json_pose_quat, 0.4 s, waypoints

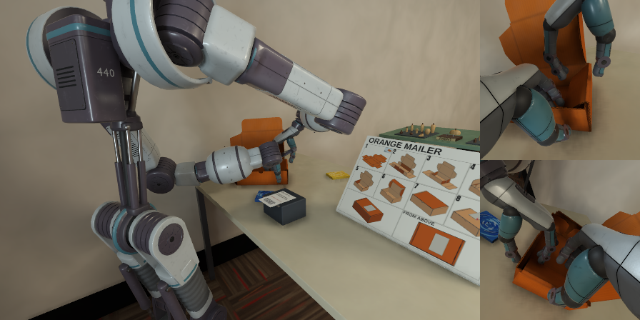R 676 -155 107, 0 2 -100, -34 94 2, 54, tips 21 21 153, 30 95 155, 6 95 155. L 595 -142 46, 42 -5 -91, -63 -74 -25, 40, tips 22 -28 153, 30 -88 155, 6 -88 154. Base. Camera -433 -581 481, 82 50 -29, 50 -86 -9
{"right": {"position": [0.676, -0.155, 0.107], "rotation": [0.002, -0.174, 0.985, 0.011], "gripper": 0.054, "thumb": [0.021, 0.021, 0.153], "index": [0.030, 0.095, 0.155], "middle": [0.006, 0.095, 0.155]}, "left": {"position": [0.595, -0.142, 0.046], "rotation": [0.053, -0.908, 0.359, -0.208], "gripper": 0.040, "thumb": [0.022, -0.028, 0.153], "index": [0.030, -0.088, 0.155], "middle": [0.006, -0.088, 0.154]}, "base": [0.000, 0.000, 0.000]}

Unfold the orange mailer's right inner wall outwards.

{"right": {"position": [0.675, -0.172, 0.133], "rotation": [-0.001, -0.173, 0.985, 0.012], "gripper": 0.055, "thumb": [0.021, 0.020, 0.153], "index": [0.030, 0.096, 0.155], "middle": [0.006, 0.096, 0.155]}, "left": {"position": [0.595, -0.143, 0.046], "gripper": 0.039, "thumb": [0.022, -0.029, 0.153], "index": [0.030, -0.087, 0.155]}}
